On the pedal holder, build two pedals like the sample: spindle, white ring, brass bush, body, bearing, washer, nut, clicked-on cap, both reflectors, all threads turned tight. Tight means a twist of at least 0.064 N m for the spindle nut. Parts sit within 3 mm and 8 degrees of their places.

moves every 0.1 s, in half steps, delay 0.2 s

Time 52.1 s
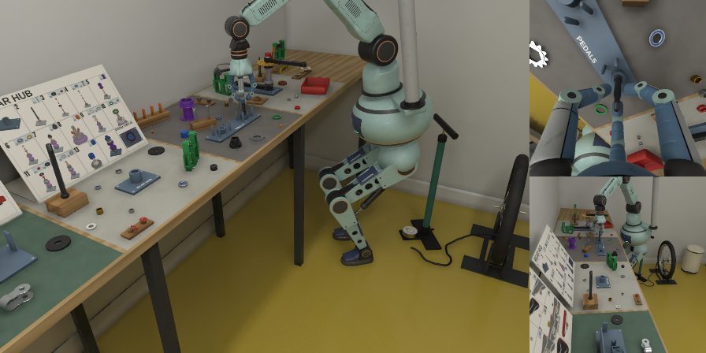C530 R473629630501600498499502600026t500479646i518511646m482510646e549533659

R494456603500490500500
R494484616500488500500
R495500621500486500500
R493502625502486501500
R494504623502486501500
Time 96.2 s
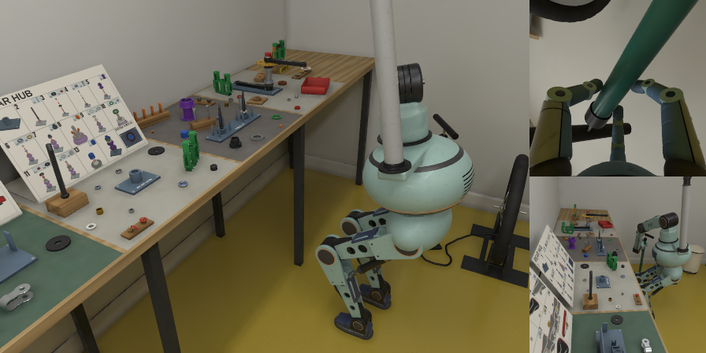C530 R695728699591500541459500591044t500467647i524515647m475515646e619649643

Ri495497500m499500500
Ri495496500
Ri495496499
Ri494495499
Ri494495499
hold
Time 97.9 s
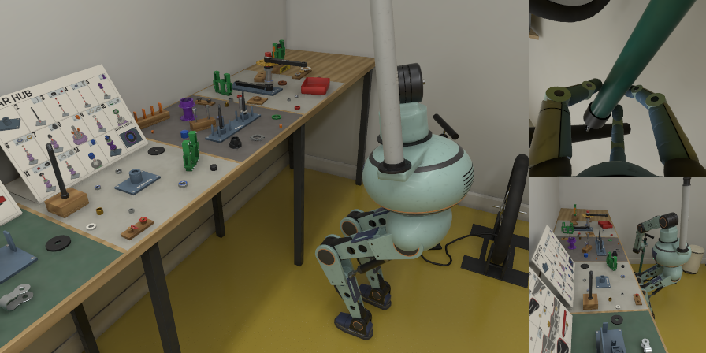C530 R695728699591500541459500591036t500466647i511511650m475514647e619649643

Rt500524491i473479476m526485486
Ri478479479m518488490
Rt500525490i483478482m509488493
Ri484478483m507488495
Ri484477484
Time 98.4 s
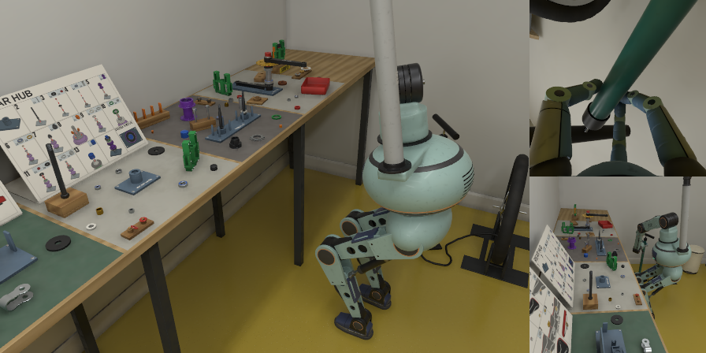C530 R695728699591500541459500591022t500467646i501510645m489510642e619649643

hold
Rt500524490i485476483m507487494
R501496498
R501490498
R501484498i486475483m506487494
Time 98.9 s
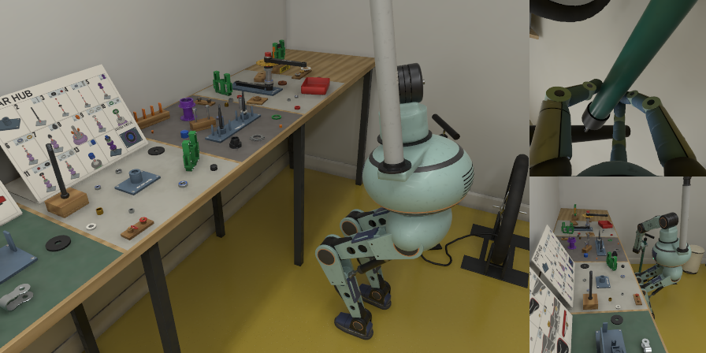C530 R695728699591500541459501591022t500467646i501509645m489510642e619649643

R502478501t500525490m505487495
R500474504i486476484m503488496
R498474504
R499476502t500526491i479482481m511491492
R501478503
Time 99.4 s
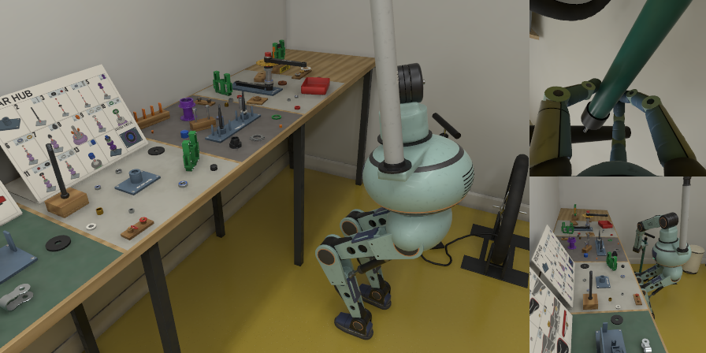C530 R695725699591500541459500591021t500465647i502507645m490508641e619645645

R500488500
hold
Rt500518493i479485482m513492493
Ri480488483
Rt500514494i476485478m519493490
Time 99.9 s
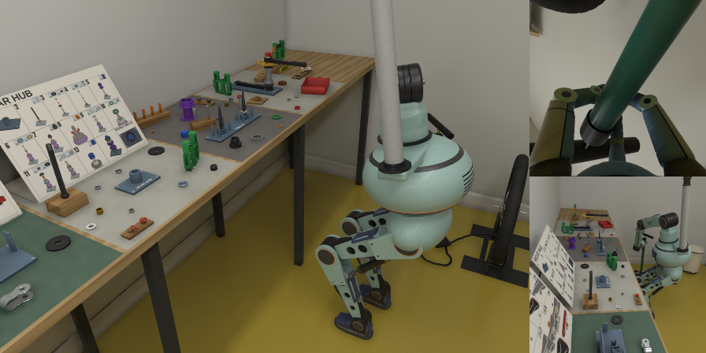C530 R695721699591499541459500591003t500483642i499500643m489503639e619642646

R501508498500500500500t500523486i467480462m529487477
R504510500502500501500t500524485i466480459m530486475
R511514501505500504500t500525484i465480458m531486474
R512514503506500505500t500521487i465482459
R515516505509500504500
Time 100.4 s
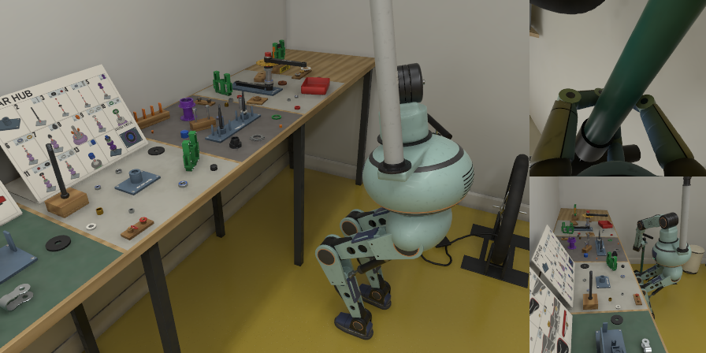C530 R697722700591499541459497591001t500488640i498497642m490499639e620643645

R516518508509500504500t500522486i465482458m532488474
R516518508511500505500i464481457m533488473
R515518505510500507500
R514518504508500506500
R510514502507500503500t500523485i464481456m533488472
